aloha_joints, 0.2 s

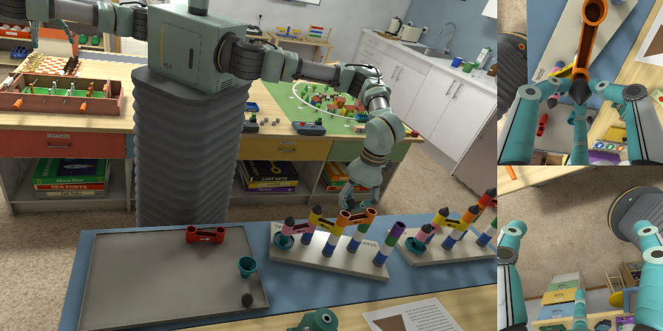R joints 96 25 74 115 35 124 -95, 164 -587 368, 0 0 -100, 0 100 0, 142, tips 0 -82 147, 71 41 147, -71 41 147. L joints 90 124 -96 105 -123 101 38, 110 657 238, 0 0 -100, 2 100 0, 25, tips 0 21 145, 18 -10 146, -18 -10 145. Torso joints 443. Base. Camera 906 669 777, -76 -33 -55, -50 85 17
[1.563, 2.172, -1.675, 1.826, -2.139, 1.761, 0.664, 0.18, 0.000, 0.021, 0.145, 0.018, -0.010, 0.146, -0.018, -0.010, 0.145, 1.679, 0.430, 1.284, 2.009, 0.619, 2.170, -1.658, 1.00, 0.000, -0.082, 0.147, 0.071, 0.041, 0.147, -0.071, 0.041, 0.147, 0.443, 0.000, 0.000, 0.000]

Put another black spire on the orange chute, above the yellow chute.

[1.585, 2.167, -1.722, 1.827, -2.143, 1.727, 0.686, 0.07, 0.000, -0.002, 0.132, -0.012, 0.006, 0.125, 0.012, 0.007, 0.124, 1.679, 0.430, 1.284, 2.010, 0.618, 2.170, -1.658, 1.00, 0.000, -0.082, 0.147, 0.071, 0.041, 0.147, -0.071, 0.041, 0.147, 0.443, 0.000, 0.000, 0.000]
